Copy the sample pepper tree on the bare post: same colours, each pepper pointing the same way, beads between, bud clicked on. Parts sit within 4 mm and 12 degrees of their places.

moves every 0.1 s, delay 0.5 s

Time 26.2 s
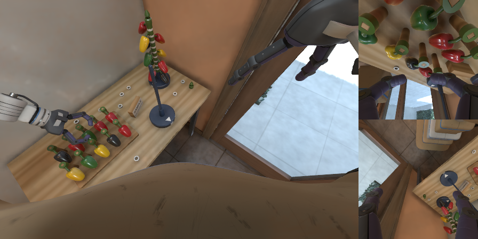C564 R551549299499599515400500492126t500425646i500574647e605480280 L411627301548588504490500600039t500528630i500472631e364540250

hold
hold
L500504499
L499510499
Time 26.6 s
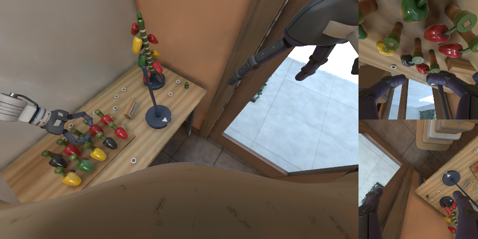C564 R551549299499599515400500492126t500425646i500574647e606480280 L411627301548587505490500600039t500528630i500472631e365540250

L500511499
L502508499
L502504499
hold
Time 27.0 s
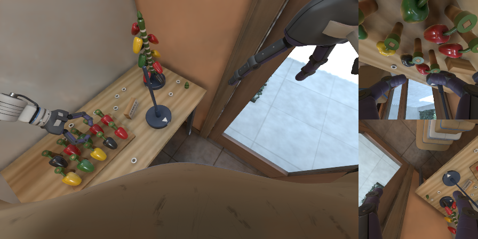C564 R551549299499599515400500492126t500425646i500574647e606480280 L411627301548587505490500600039t500528630i500472631e364540250

hold
hold
L507508500
L513517501
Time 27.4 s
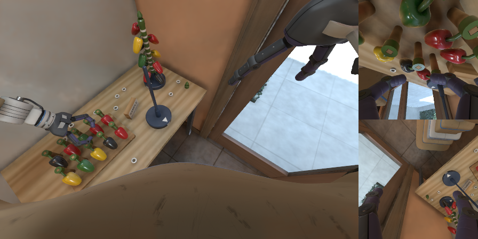C564 R551549299499599515400500492126t500425646i500574647e606480280 L411632301548587504490500600039t500528630i500472631e365542252

L511518501
L506514500
L503510499
L501506499
hold
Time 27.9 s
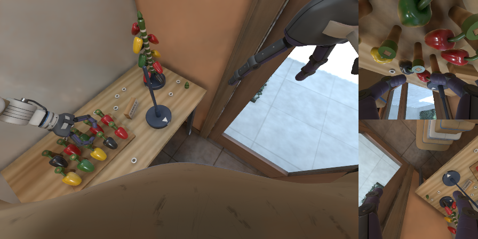C564 R551549299499599515400500492126t500425646i500574647e606480280 L414636301548587504491500600039t500528630i500472631e366545254

hold
hold
Lt500489500i500512500
L501499500t500495498i500507497
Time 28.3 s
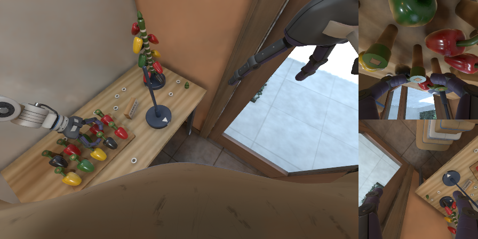C564 R551549299499599515400500492126t500425646i500574647e606480280 L415641302548587504490500600039t500528630i500472631e367547255

Lt500497500i500504500
Lt500500501
L501498499t500499501
Lt500497500
Lt500496500
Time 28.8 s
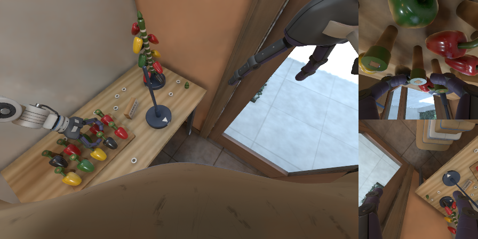C564 R551549299499599515400500492126t500425646i500574647e606480280 L415642302548587505490500600028t500522630i500477631e367547256

Lt500496500
Lt500495497i500511495
Lt500489493i500520489
Lt500485490i500525484
Lt500486491i500523486
Lt500488493i500520490
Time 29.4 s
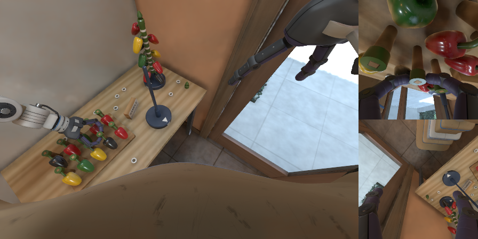C564 R551549299499599515400500492126t500425646i500574647e606480280 L415642302548587505490500600024t500519631i500478631e367547256

Lt500492496i500514494
Lt500494497i500512496
Li500511496
hold
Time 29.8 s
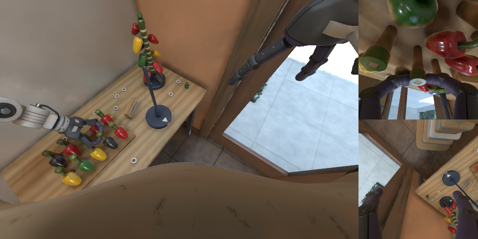C564 R551549299499599515400500492126t500425646i500574647e606480280 L415642302548587505490500600021t500518630i500481630e367547256

L501492499t500494497i500510496
L501481499
L501467499
L501456499i500510495
L503449504500497499500i500511494
L507447513500491499500t500492496i500513493
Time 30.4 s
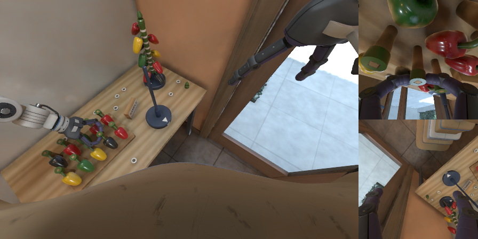C564 R551549299499599515400500492126t500425646i500574647e606480280 L415642302548587505490500600021t500519630i500481630e367547255

L512450524499485499500t500491495i500515492
L518456535499480498500t500489495i500517491
L522462542500476498500t500488494i500519490
L524466544500475498500t500488493i500520489e509492529
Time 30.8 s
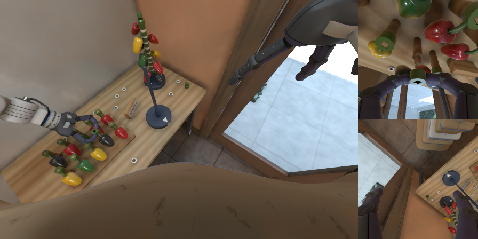C564 R551549299499599515400500492126t500425646i500574647e606480280 L415630302548588505490500600021t500519630i500481631e365542252

L526467545501475498500t500490494i500518490e513493532
L527467545501475498500t500491495i500515492e517493537
L529468542501475499500t500492496i500513493e522492541
Re499501501 L530469538501475499500t500491495i500515492e526488541
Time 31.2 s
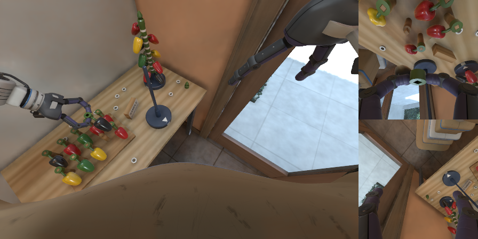C564 R551549299499599515400500492126t500425646i500574647e606480280 L420609312547587515469500595021t500519630i500481630e365537253

L532467534501475499500t500490495i500517491
L534467526500477499500t500489494i500518490e533476537
L534468517500479500500e536466532
L533470508500481500500e536462525
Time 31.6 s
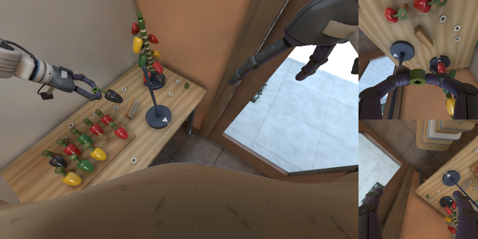C564 R551549299499599515400500492126t500425646i500574647e606480280 L430595332541586532437501578021t500518630i500481630e370534266

L532472499500483500500e536461518
L530475492500484500500e536461512
L529476487500484500500e537460507
L528478483499484500500e540460503
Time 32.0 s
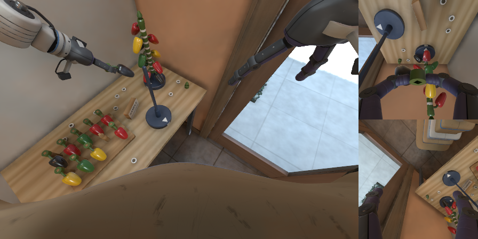C564 R551549299499599515400500492126t500425646i500574647e605480279 L444580348527585545412502548021t500518630i500481630e387523285

L529479479499483499500e544460499
L531481476499483499500e548462495
L529491479499484500500e549469493
L525506485499486500500e546481495
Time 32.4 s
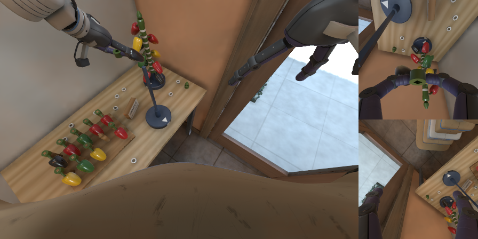C564 R551549299499599515400500492126t500425646i500574647e605480279 L457569348514585551403502524021t500518630i500481630e402505291

L517515492499490499500e534492498
L508518497499495499500e519497500
L500514499e507500501
L498506498
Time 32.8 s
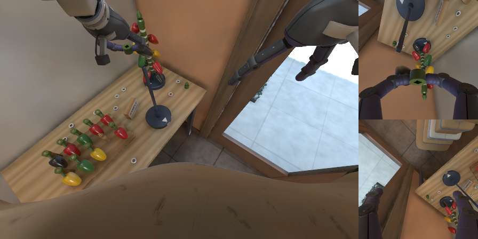C564 R551549299499599515400500492126t500425646i500574647e605480279 L468562340503585552400502502021t500518630i500481630e417492290

Lt500491495i500516492
Lt500495497i500510495
Lt500496498i500508496
hold
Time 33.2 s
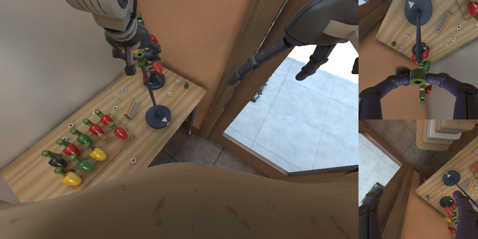C564 R551549299499599515400500492126t500425646i500574647e605480280 L475568337495586551401502487021t500518630i500481630e432486288

L499499499
L498500499t500495498i500509496
hold
hold
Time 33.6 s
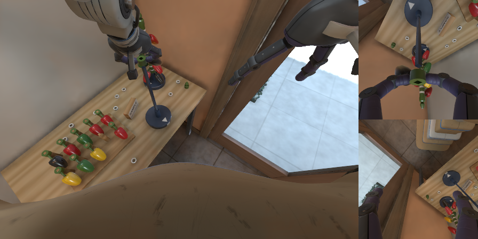C564 R551549299499599515400500492126t500425646i500574647e605480279 L476569336495586551401502487021t500519630i500481630e432486288

hold
L499500498501500500500
L499502499503502500500
L499504500504503500500
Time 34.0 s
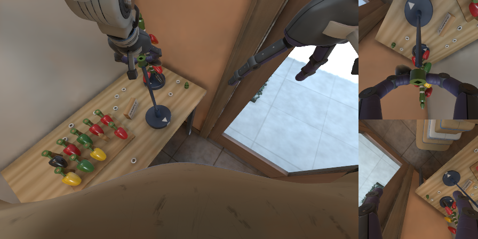C564 R551549299499599515400500492126t500425646i500574647e605480279 L475569337496586551401502487022t500519630i500481630e432487288

L499505500503502500500
L499505499
L499504498
L499504498
L499503498
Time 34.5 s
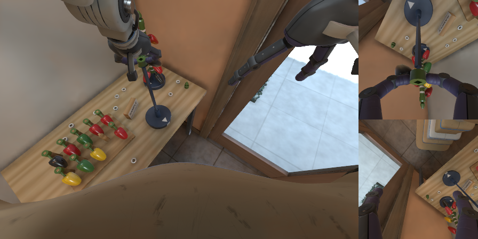C564 R551549299499599515400500492126t500425646i500574647e605480279 L475570337496585553401503489022t500519630i500481630e431487289

hold
hold
hold
L499512499
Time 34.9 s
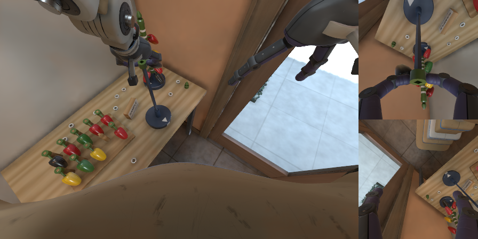C564 R551549299499599515400500492126t500425646i500574647e605480279 L475573337497584554401503490022t500519630i500481630e432489290

L499527499
L499539499
L499546499t500494497i500511494e511529516
L499551498t500492496i500513493e511533516
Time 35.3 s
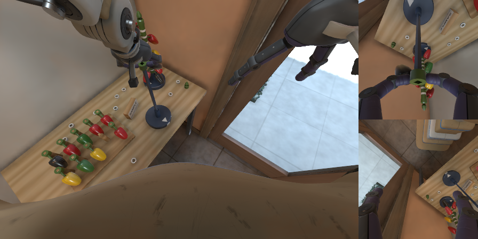C564 R551549299499599515400500492126t500425646i500574647e605480279 L475574337497584554401503490022t500519630i500481630e432489290

L499551498t500491496i500515492e510537516
L499550499t500489495i500517491e509538514
L499550498t500488494i500519489
L499550498t500487493i500521488
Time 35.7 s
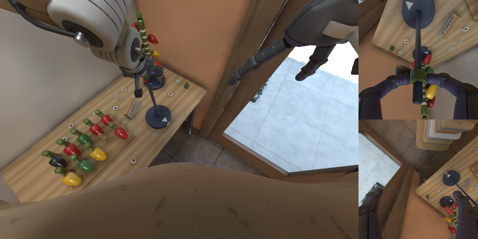C564 R551549299499599515400500492126t500425646i500574647e605480279 L475589337497584554401503490022t500519630i500481630e435498296

L499549499e500548508
L500547499i500520488e493552506
L499542499i500520489e491547502
L499533498e492538499
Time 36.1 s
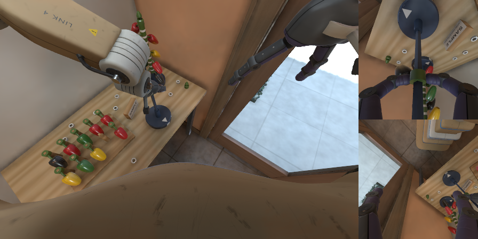C564 R551549299499599515400500492126t500425646i500574647e605480279 L475612337497584554401502490021t500518630i500481630e440515302

L499522498t500488494i500519489e492528498
L499513499e494517498
L499509499t500490495i500517491
Lt500494497i500511495
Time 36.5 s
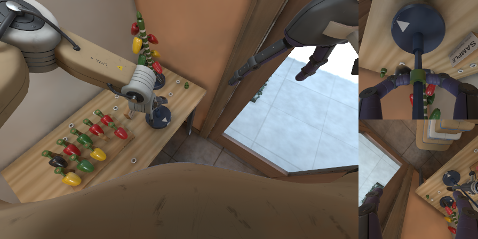C564 R551549299499599515400500492126t500425646i500574647e605480279 L475633337497584554401502490021t500519630i500481630e439536304

Lt500496498i500508496
Lt500495498i500509496
hold
L499499499t500496498i500507497
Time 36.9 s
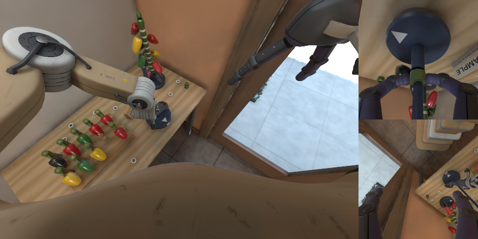C564 R551549299499599515400500492126t500425646i500574647e605480279 L475640337497584554401502490021t500518630i500481630e437543303

Lt500499499i500503499
Lt500501500i500499500
Lt500503500i500497500
Lt500505501i500495500
Lt500509501i500492500
Lt500506500i500494500
Li500497500
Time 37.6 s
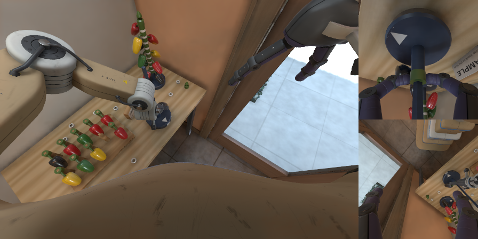C564 R551549299499599515400500492126t500425646i500574647e605480280 L475641337497584555401503490023t500520630i500480630e437544303

hold
hold
L500497497
L500490489
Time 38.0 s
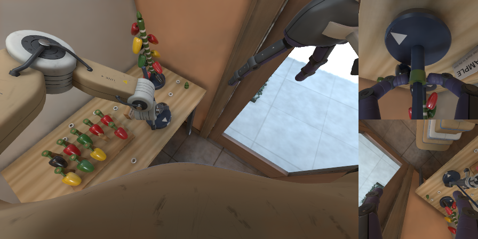C564 R551549299499599515400500492126t500425646i500574647e605480279 L475641337497584555401503490033t500525630i500475630e437544303

L498483481
L487480476
L473481476500499501500
L457491488500498501500e468489500
L445502503e444497494
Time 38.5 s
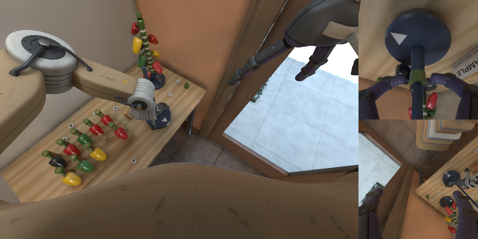C564 R551549299499599515400500492126t500425646i500574647e605480279 L475641336497584555401503490039t500528630i500472630e437544303

L440507515500498501500e432504486
L441509522500497501500e432510478
L446508529500497500500e442509475
L450508533501498500500e456508476
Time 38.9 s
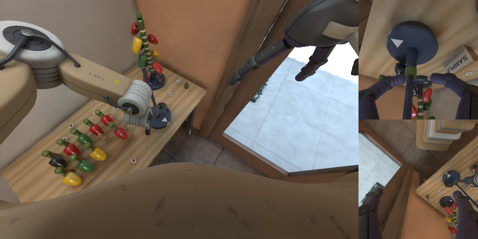C564 R551549299498599515400500492126t500425646i500574647e605480280 L468633327497584555401503490039t500528630i500472630e429539304

L451510539502497501500e471506483
L455512541502497501500e486510489
L458515543502497500500e495516493
L462518542503497500500e505518499
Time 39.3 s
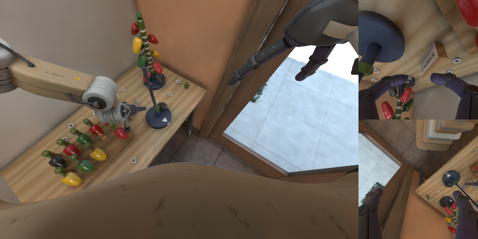C564 R551549299499599515400500492126t500425646i500574647e605480279 L446636333493584554401501486039t500528630i500472630e408541299

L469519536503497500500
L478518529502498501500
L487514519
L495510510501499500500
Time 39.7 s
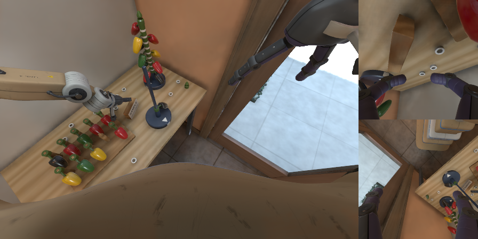C564 R551549299499599515400500492126t500425646i500574647e606480279 L425641350490583555402500482039t500528630i500472630e395544291

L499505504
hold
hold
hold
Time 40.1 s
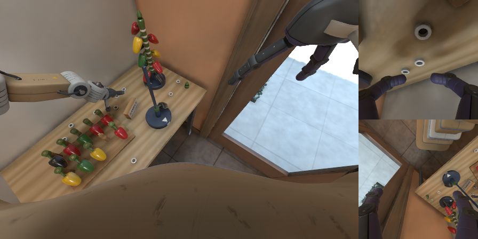C564 R551548299499599515400500492126t500425646i500574647e605480279 L410650367487581557402500478039t500528630i500472630e400554292

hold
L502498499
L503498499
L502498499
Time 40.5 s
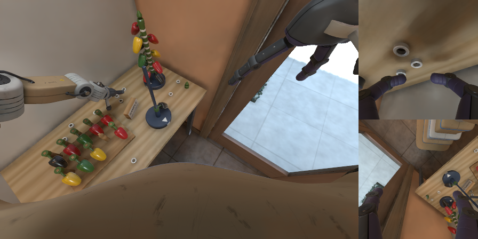C564 R551548299499599515400500492126t500425646i500574647e605480279 L409653369487581557403500477039t500528630i500472630e402556292

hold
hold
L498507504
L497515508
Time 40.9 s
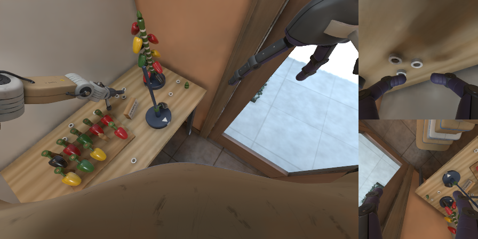C564 R551548299499599515400500492126t500425646i500574647e605480279 L409653369487581557403500477039t500528630i500472630e402556292

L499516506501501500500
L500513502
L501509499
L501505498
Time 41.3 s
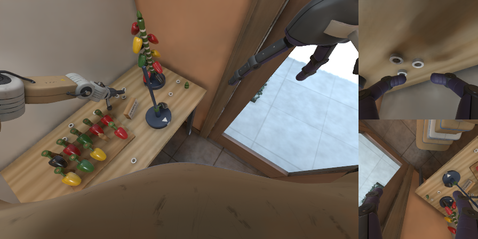C564 R551548299499599515400500492126t500425646i500574647e605480279 L409654370486581557403500477039t500528630i500472630e404557293

hold
L500501498
hold
Li500499501
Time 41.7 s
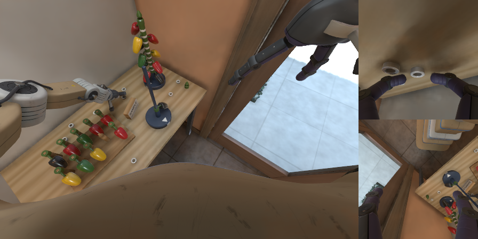C564 R551548299499599515400500492126t500425646i500574647e605480279 L409661372487581558402500478039t500528630i500472630e410564292

Lt500493500i500504501
L501498497
L501497496t500495500i500504501
Lt500498500i500505500
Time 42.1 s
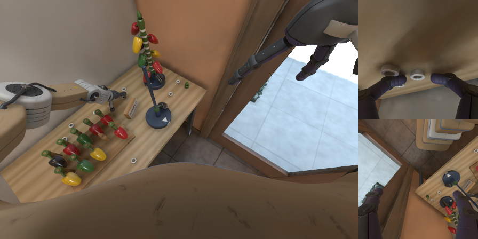C564 R551548299499599515400500492126t500425646i500574647e605480279 L409661373487580558403501478039t500528630i500473630e410565292

Li500505500
Lt500498500i500505500
Lt500497500i500505500
Lt500497500i500505500
Lt500497500i500505500
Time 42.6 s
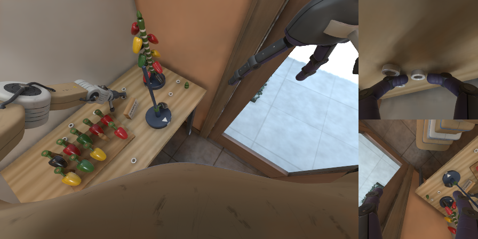C564 R551548299499599515400500492126t500425646i500574647e605480279 L409661372487581558402500478029t500522630i500477631e409564292

Lt500500499i500503499
Lt500495496i500510494
L500498499t500491494i500515491
Lt500494497i500509495
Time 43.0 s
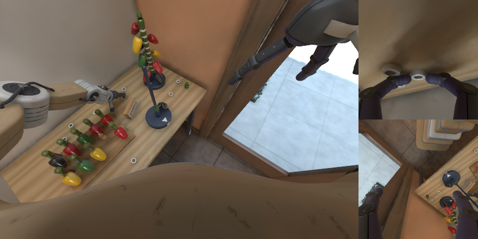C564 R551548299499599515400500492126t500425646i500574647e605480279 L409661372487581558402500478022t500520630i500481631e410564292

Lt500495498i500507497
hold
Lt500495497
hold
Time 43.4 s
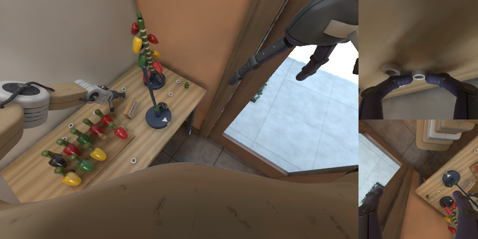C564 R551548299499599515400500492126t500425646i500574647e605480279 L409661372487581558402500478020t500520630i500483630e410564292

L501493498
L501484498
L504473497500503500500
L511463495499510500500i500508496
L519457492498517500500t500494497i500510495
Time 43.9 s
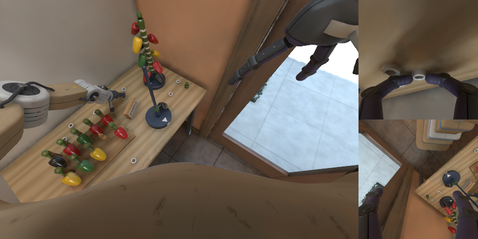C564 R551548299499599515400500492126t500425646i500574647e605480279 L409661372487581558402500478020t500520630i500483630e410564292

L527452489498521500500t500492496i500512494
L534450486499523500500t500491495i500513493
L537449483499524499500t500490494i500515491
L536451481498524500500t500489493i500517490
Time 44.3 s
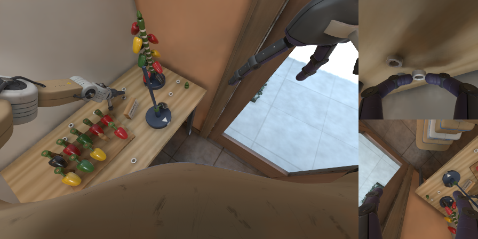C564 R551548299499599515400500492126t500425646i500574647e605480279 L410653371489581558402500482020t500520630i500483630e401555292

L535451480498523500500t500489494
L533451480499523500500t500487494i500518490
L532449478499523500500e495467493
L532449476499522500500
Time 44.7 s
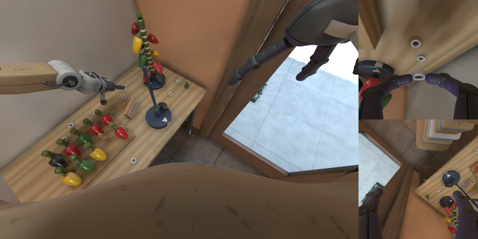C564 R551548299499599515400500492126t500425646i500574647e606480279 L421635368504581558400499508019t500520630i500483630e393542291

L532449476500522499500
L532448476500522499500
L532450475499521499500
L533452476499521499500e507473497
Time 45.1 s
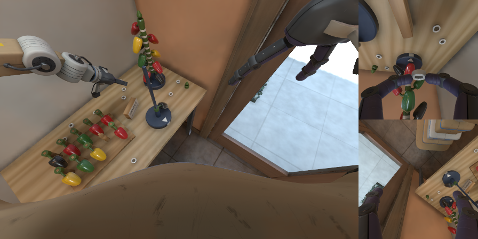C564 R551548299499599515400500492126t500425646i500574647e605480279 L436615359523582552409499541019t500519630i500483630e387529287

L535452476500521499500
L536456478500519499500
L536463481500517499500
L531475487500513499500
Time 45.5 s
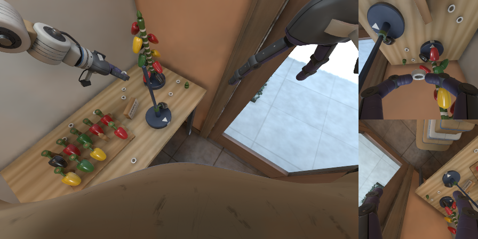C564 R551548299499599515400500492126t500425646i500574647e605480279 L452591348540582541429499570019t500519631i500483631e386513282

L525488494500508499500
L517496498t500489493i500516492
Lt500492495i500511495
L501499499500501499500t500494496i500509497
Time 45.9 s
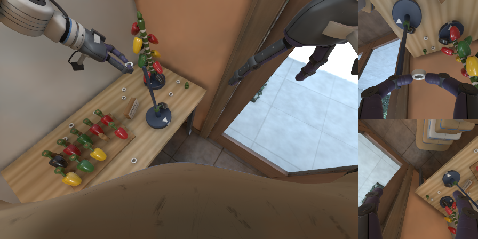C564 R551549299499599515400500492126t500425646i500574647e605480280 L466572338551581529451500587019t500519631i500483631e390504282

Li500509496
L500499499500500500500
L501500498499500501500
L501502497498500501500
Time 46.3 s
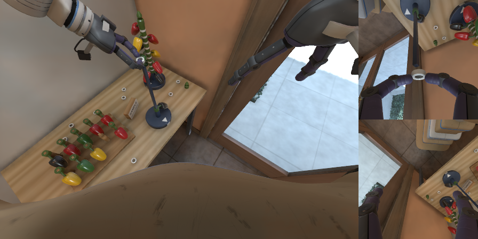C564 R551549299499599515400500492126t500425646i500574647e605480279 L476568336554581524460500592019t500519631i500483631e394502284

L501504497498500501500
L501504497498500501500
L500504497498500501500
L500504498
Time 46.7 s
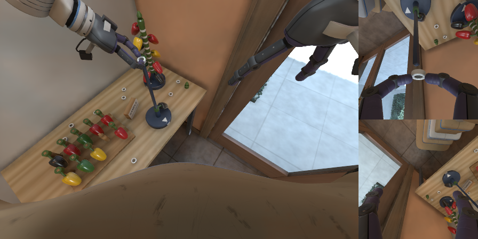C564 R551549299499599515400500492126t500425646i500574647e605480279 L476568336555580523461500592019t500519630i500483631e395502285

L500504499
L501504499
L501504498
L500502498
